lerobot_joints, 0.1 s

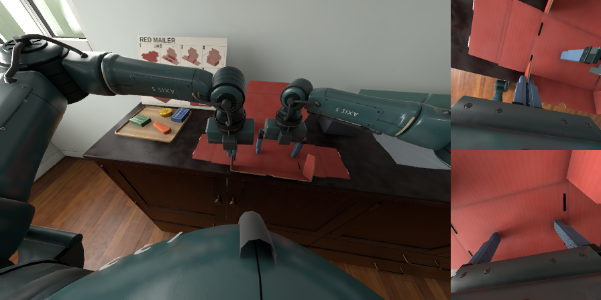R joints 89 30 -91 92 -92 88 -117, 487 -107 15, 1 0 -100, -1 -100 0, 110. L joints 103 25 -97 112 -91 81 -89, 411 39 68, 19 -4 -98, 6 -100 5, 3. Torso joints 363. Base. Head 9 46. Camera 107 13 392, 69 10 -72, 15 -99 0
{"right_j1.pos": 88.8, "right_j2.pos": 29.5, "right_j3.pos": -91.3, "right_j4.pos": 92.0, "right_j5.pos": -91.7, "right_j6.pos": 87.8, "right_j7.pos": -117.1, "right_grip.pos": 100, "left_j1.pos": 102.9, "left_j2.pos": 25.3, "left_j3.pos": -97.4, "left_j4.pos": 112.3, "left_j5.pos": -90.6, "left_j6.pos": 80.9, "left_j7.pos": -89.4, "left_grip.pos": 3, "t1.pos": 362.9, "forward.pos": 0.0, "left.pos": 0.0, "turn_left.pos": 0.0, "pan.pos": 8.6, "tilt.pos": 45.9}

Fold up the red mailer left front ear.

{"right_j1.pos": 87.8, "right_j2.pos": 29.7, "right_j3.pos": -91.9, "right_j4.pos": 91.9, "right_j5.pos": -91.9, "right_j6.pos": 87.1, "right_j7.pos": -118.1, "right_grip.pos": 100, "left_j1.pos": 100.7, "left_j2.pos": 22.9, "left_j3.pos": -96.8, "left_j4.pos": 101.6, "left_j5.pos": -84.6, "left_j6.pos": 83.0, "left_j7.pos": -97.3, "left_grip.pos": 3, "t1.pos": 362.0, "forward.pos": -0.1, "left.pos": -0.2, "turn_left.pos": 0.0, "pan.pos": 8.8, "tilt.pos": 45.8}
